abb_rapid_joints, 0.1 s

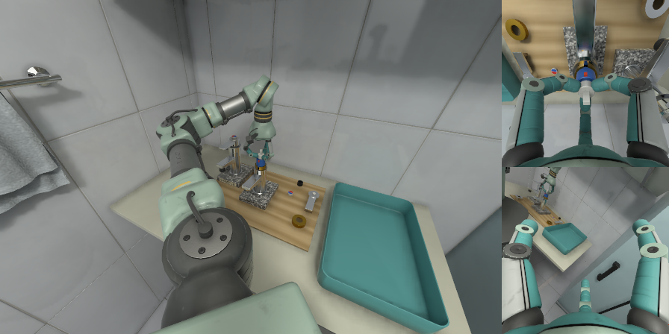R joints 17 52 44 125 -76 98 -139, 301 -285 405, 34 94 -7, 94 -33 7, 142, tips 0 -82 147, 71 41 147, -71 41 147. L joints 91 100 -74 95 -140 136 107, 263 643 200, 1 1 -100, -96 29 -1, 18, tips 0 18 132, 14 -8 131, -15 -9 132. Torso joints 415. Base. Head 72 35. Camera 42 92 577, 25 77 -58, 95 -31 1
T_ROB_R: MoveAbsJ [17.5,52.3,43.8,125.2,-76.2,97.7,-138.9], vmax, fine, tool0;
T_ROB_R: g_MoveTo 142.1;
T_ROB_R: Set_thumb [0.0,-81.8,146.7];
T_ROB_R: Set_index [70.7,40.8,146.7];
T_ROB_R: Set_middle [-70.7,40.8,146.7];
T_ROB_L: MoveAbsJ [91.4,100.1,-74.3,95.0,-140.4,135.8,107.1], vmax, fine, tool0;
T_ROB_L: g_MoveTo 18.4;
T_ROB_L: Set_thumb [0.0,18.2,131.7];
T_ROB_L: Set_index [14.2,-7.8,131.4];
T_ROB_L: Set_middle [-15.0,-8.5,131.6];
Set_torso [414.5];
Set_base [0.0,0.0,0.0];
Set_head [72.1,35.2];

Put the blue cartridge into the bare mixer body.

T_ROB_R: MoveAbsJ [17.6,52.3,43.6,125.3,-76.2,97.5,-138.8], vmax, fine, tool0;
T_ROB_L: MoveAbsJ [91.9,100.2,-75.9,95.0,-139.2,133.7,108.3], vmax, fine, tool0;
T_ROB_L: g_MoveTo 3.6;
T_ROB_L: Set_thumb [0.0,8.1,125.7];
T_ROB_L: Set_index [0.2,1.2,121.4];
T_ROB_L: Set_middle [0.0,0.5,120.5];
Set_base [0.1,-0.1,0.0];
